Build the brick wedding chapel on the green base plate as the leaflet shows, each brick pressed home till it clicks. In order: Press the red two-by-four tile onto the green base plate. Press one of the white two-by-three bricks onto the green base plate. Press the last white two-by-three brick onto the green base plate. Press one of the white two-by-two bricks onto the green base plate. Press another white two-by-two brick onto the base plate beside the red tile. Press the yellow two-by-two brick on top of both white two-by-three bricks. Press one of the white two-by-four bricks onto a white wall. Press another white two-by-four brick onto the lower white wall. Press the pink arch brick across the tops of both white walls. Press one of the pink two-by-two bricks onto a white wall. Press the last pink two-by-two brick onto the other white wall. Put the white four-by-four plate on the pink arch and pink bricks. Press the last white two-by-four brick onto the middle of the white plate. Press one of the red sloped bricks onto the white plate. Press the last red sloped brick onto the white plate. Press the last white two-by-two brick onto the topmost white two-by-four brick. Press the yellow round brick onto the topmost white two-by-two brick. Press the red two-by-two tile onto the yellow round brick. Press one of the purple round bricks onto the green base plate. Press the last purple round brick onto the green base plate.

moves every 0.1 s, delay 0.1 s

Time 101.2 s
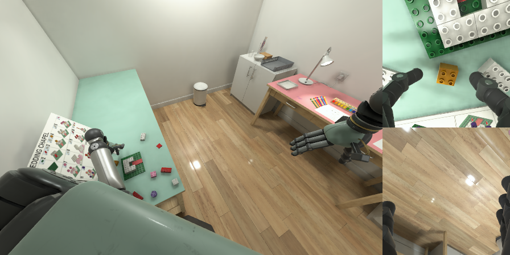C549 R609601305500600500407500536126t500425645i523574647m500574647r477574647e624508234 L378686347500600500505500400058t500539645i523402633m500463647r477398630e431638275 E520549

L488506497501507500500i500496496
L490505497500506501500i500497497
L494503498500505501500
Li500497498
hold
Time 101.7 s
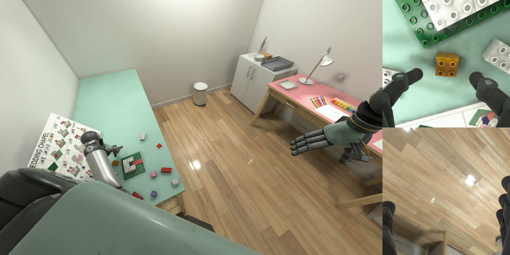C549 R609601305500600500407500536126t500425645i523574647m500574647r477574647e624508234 L373689346499600500492500400058t500539645i523400632m500463647r477398630e429637276 E520549

Li500497497
hold
L500503498t500497500i500499499m500504500
L500510498500499499500t500493500m500507500
L501514498t500490500m500510500
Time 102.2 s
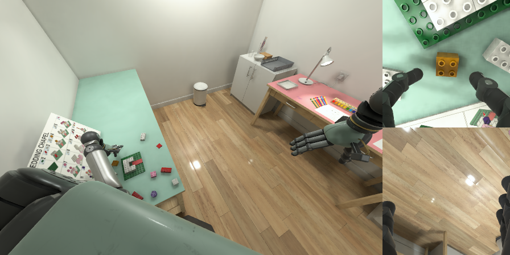C549 R609601305500600500407500536126t500425645i523574647m500574647r477574647e624508234 L373690346499600500492500400057t500538645i523397629m500464647r477398630e429638276 E520549

L501512499t500488500m500511500
L500508499t500488500m500512500
Lt500491500m500508500
L500500499t500493498i500502502m500511497r500501500
Lt500485495i500506505m500523491r500503503
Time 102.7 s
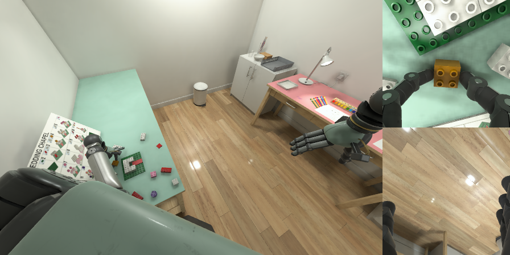C549 R609601305500600500407500536126t500425645i523574647m500574647r477574647e624508234 L373695346500600500493500400029t500525645i523397629m500478647r477398630e428638275 E520549

Lt500477490m500535482r500506505
Lt500476489i500506505m500536481r500507505
Lt500475489i500506505m500536481r500507505
Li500507505r500507505
L500496499i500507505r500507504
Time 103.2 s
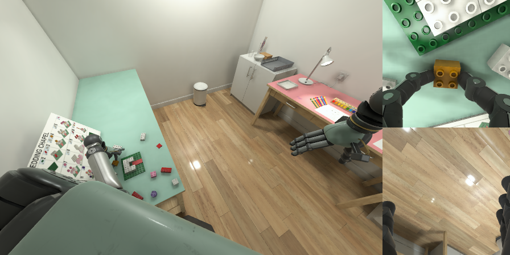C549 R609601305500600500407500536126t500425645i523574647m500574647r477574647e624508234 L373695346500600500493500400025t500522644i523404635m500480646r477407637e428638275 E520549

L500491499i500507504r500507504
L500485499i500507504r500506504
L500480499r500507504
L500482499i500506503r500505503
L500490499i500505503r500502501
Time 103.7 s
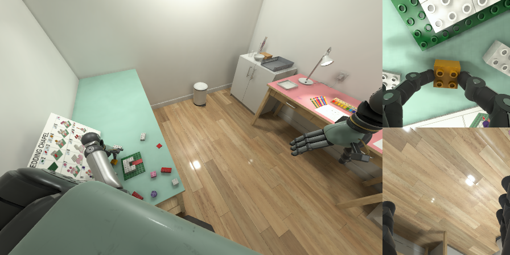C549 R609601305500600500407500536126t500425645i523574647m500574647r477574647e624508234 L373689346500600500493500400025t500522644i523415642m500480646r477416643e429638276 E520549

Li500505502r500501500
hold
hold
L501498499500495500500i500502501r500502501
L504496499500489500500
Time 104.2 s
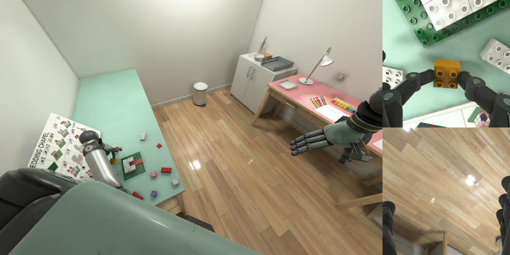C549 R609601305500600500407500536126t500425645i523574647m500574647r477574647e624508234 L373687346500600500494500400025t500522644i523421645m500480646r477420644e429637276 E520549

L506494498500485500500
L507492497500483500500
L507492497500482500500
L506492497500482500500
L506493497500482500500
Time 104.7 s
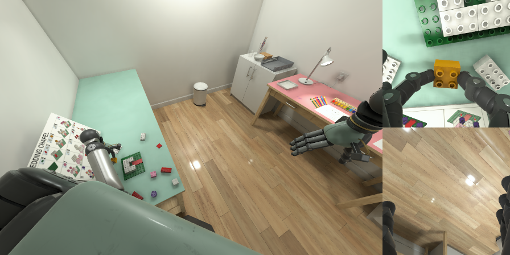C549 R609601305500600500407500536126t500425645i523574647m500574647r477574647e624508234 L376684345500600500524500403025t500522644i523423645m500480646r477421645e430638274 E520549

L506492498500482500500
L507492498500482500500
L506492497500482500500
L507493497500482499500
L506492498500482500500
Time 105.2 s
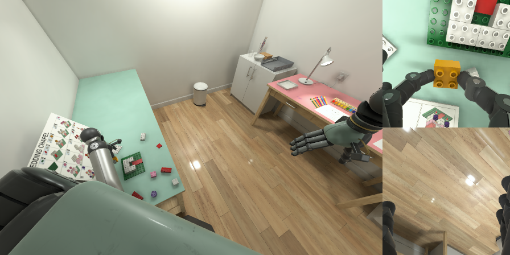C549 R609601305500600500407500536126t500425645i523574647m500574647r477574647e624508234 L380680344500600500555500417025t500522644i523423645m500480646r477421645e430639271 E520549

L507492498500483500500
L507493497500483500500
L507494497500482500500
L507494497500482500500
L508495497500482500500
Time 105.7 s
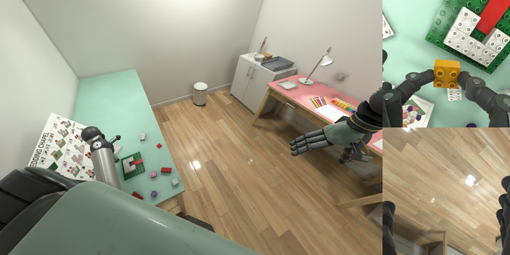C549 R609601305500600500407500536126t500425645i523574647m500574647r477574647e624508234 L384676343500600500580500440025t500522644i523423645m500480646r477421645e428639268 E520549

L509496496500482500500
L509498497501482500500
L509501497501482500500
L508503497500482500500
L507505497500483500500
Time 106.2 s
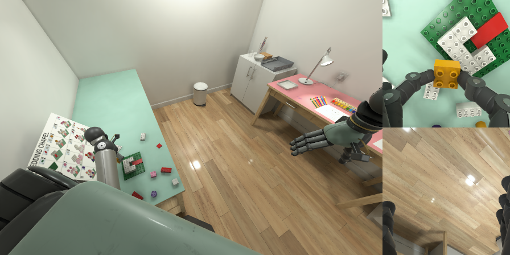C549 R609601305500600500407500536126t500425645i523574647m500574647r477574647e624508234 L389676342500600501596501471025t500522644i523423645m500480646r477421645e427639264 E520549

L507506498500482500500
L506507498500482500500
L505508498500482500500
L505508498500483500500
L504508498500483500500
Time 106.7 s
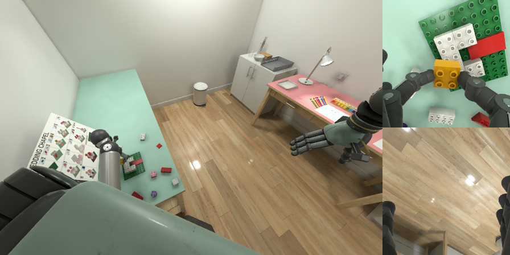C549 R609601305500600500407500536126t500425645i523574647m500574647r477574647e624508234 L392680341499600501600501505025t500522644i523423645m500480646r477421645e427639262 E520549

L503508498501482500500
L503508498501482500500
L504508498500483500500
L503507498500485500500
L502505499500489500500
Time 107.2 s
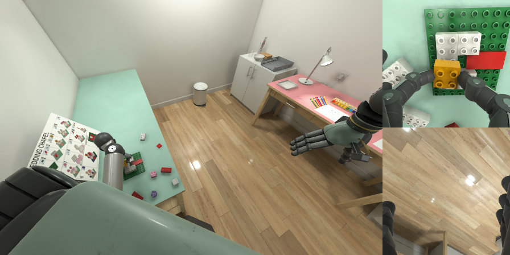C549 R609601305500600500407500536126t500425645i523574647m500574647r477574647e624508234 L394684340499600501593501537025t500522644i523423645m500480646r477421645e427639260 E520549

L501503499500494500500
hold
hold
hold
L500501499
L500503499
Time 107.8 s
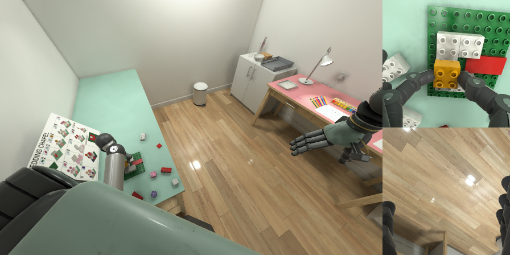C549 R609601305500600500407500536126t500425645i523574647m500574647r477574647e624508234 L395686340499600501590501544025t500522644i523423645m500480646r477421645e427639260 E520549

L499505499
L499506499500499500500
L500504499
hold
hold
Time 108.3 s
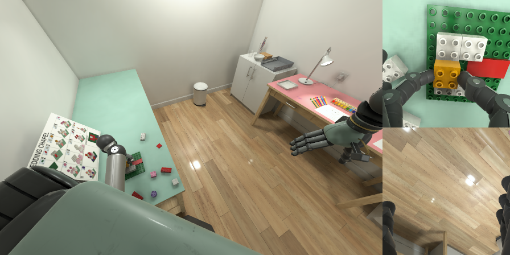C549 R609601305500600500407500536126t500425645i523574647m500574647r477574647e624508235 L394688340499600501589501545025t500522644i523423645m500480646r477421645e428640260 E520549

L500504499
L501507499500500499500
L502510498
L502512498499500499500
L502510498
hold
